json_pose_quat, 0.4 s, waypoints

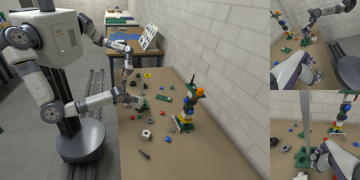R 535 78 45, -13 52 -84, 97 25 1, 9, tips 15 31 124, 16 64 125, 7 45 63, -10 43 56, -22 42 51. L 314 315 78, -27 -26 -93, -69 72 0, 24, tips 15 -20 124, 15 -74 126, 6 -43 74, -10 -41 66, -21 -39 59. Base. Camera 758 -593 669, -28 76 -59, 93 37 3
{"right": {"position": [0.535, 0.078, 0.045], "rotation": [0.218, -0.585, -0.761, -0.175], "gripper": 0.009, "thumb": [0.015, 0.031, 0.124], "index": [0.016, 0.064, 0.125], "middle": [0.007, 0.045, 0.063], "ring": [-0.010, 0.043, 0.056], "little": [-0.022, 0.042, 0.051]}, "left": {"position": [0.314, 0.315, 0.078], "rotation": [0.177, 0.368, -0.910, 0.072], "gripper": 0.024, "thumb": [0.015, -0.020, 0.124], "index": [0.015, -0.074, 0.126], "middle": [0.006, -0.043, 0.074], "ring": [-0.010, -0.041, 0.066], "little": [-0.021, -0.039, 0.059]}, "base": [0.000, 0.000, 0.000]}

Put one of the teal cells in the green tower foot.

{"right": {"position": [0.536, 0.072, 0.045], "gripper": 0.016, "thumb": [0.015, 0.024, 0.124], "index": [0.015, 0.070, 0.125], "middle": [0.007, 0.045, 0.064], "ring": [-0.010, 0.042, 0.057], "little": [-0.021, 0.041, 0.051]}, "left": {"position": [0.315, 0.316, 0.046], "rotation": [0.178, 0.356, -0.915, 0.070], "gripper": 0.018, "thumb": [0.015, -0.025, 0.125], "index": [0.015, -0.069, 0.126], "middle": [0.007, -0.044, 0.075], "ring": [-0.010, -0.041, 0.067]}}
